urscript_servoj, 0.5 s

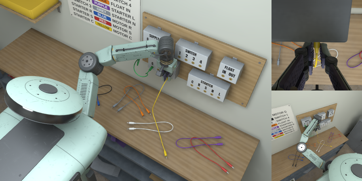R joints -34 114 73 90 -106 -101 -61, 741 -132 258, 18 0 -98, 1 -100 0, 11. Torso joints 610. Base. Camera -202 -593 1410, 52 37 -77, 56 -83 -1
servoj([-0.6019, 1.9920, 1.2659, 1.5663, -1.8454, -1.7673, -1.0629])
rq_move(232)
set_torso([0.610])
set_base([0.000, 0.000, 0.0000])

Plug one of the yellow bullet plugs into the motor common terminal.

servoj([-0.6150, 1.9897, 1.2572, 1.5917, -1.8403, -1.7587, -1.0767])
rq_move(200)
set_base([0.000, 0.000, 0.0001])
